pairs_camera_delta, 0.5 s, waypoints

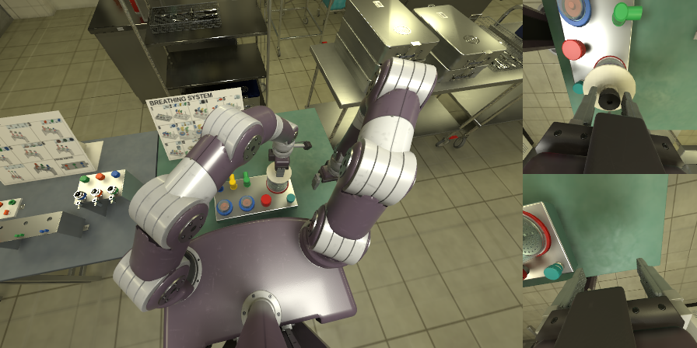R 266 39 817, 1 46 89, 98 -18 8, 94. L 72 -22 795, 1 47 88, 1 -88 47, 46. Base. Camera 884, 0 -47 -88

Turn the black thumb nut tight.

R: grip=-1 | L: position x=+0 y=+0 z=+0 rotation rx=-0.2 ry=-10.2 rz=-18.8 | base forward=+0 left=+0 turn_left=+0.0
